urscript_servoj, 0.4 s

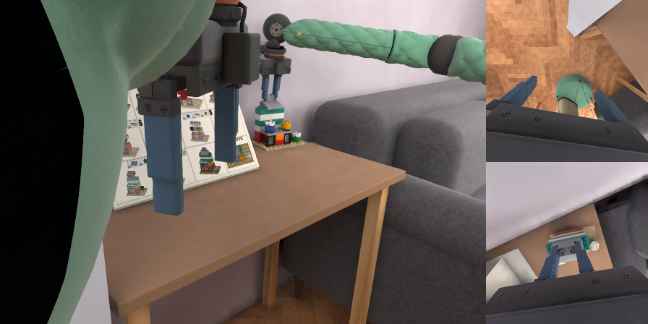R joints 92 45 -85 79 -95 93 -130, 938 -362 900, 10 -4 -99, -29 -96 1, 30. L joints 80 93 -53 141 112 -106 76, 406 434 995, 0 0 -100, 41 -91 0, 110. Torso joints 482. Base. Camera 177 645 1113, 62 -71 -34, -75 -66 3
servoj([1.6119, 0.7887, -1.4802, 1.3746, -1.6554, 1.6224, -2.2630]) # right
rq_move(185) # right
servoj([1.3911, 1.6215, -0.9167, 2.4628, 1.9549, -1.8487, 1.3182]) # left
rq_move(0) # left
set_torso([0.482])
set_base([0.000, 0.000, 0.0000])

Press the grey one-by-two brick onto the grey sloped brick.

servoj([1.6138, 0.7886, -1.4799, 1.3752, -1.6548, 1.6256, -2.2627]) # right
rq_move(150) # right
servoj([1.3918, 1.6225, -0.9160, 2.4632, 1.9561, -1.8490, 1.3179]) # left
set_base([0.000, 0.000, 0.0004])
